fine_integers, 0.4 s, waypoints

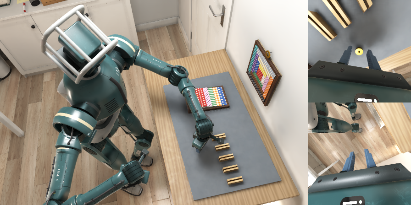R 302 -286 221, -23 18 -96, 97 10 -22, 30. L 521 -5 52, -1 0 -100, -32 -95 0, 45. Base. Camera 597 -540 1237, -27 50 -82, 94 33 -11
30187,-28622,22051,-19247,-20919,362,2997,52141,-492,5178,30998,-5026,-219,4487,0,0,0

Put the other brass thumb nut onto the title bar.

30190,-28618,22051,-19246,-20921,362,2997,50869,-198,2833,31231,-3323,-215,3787,-3,6,0
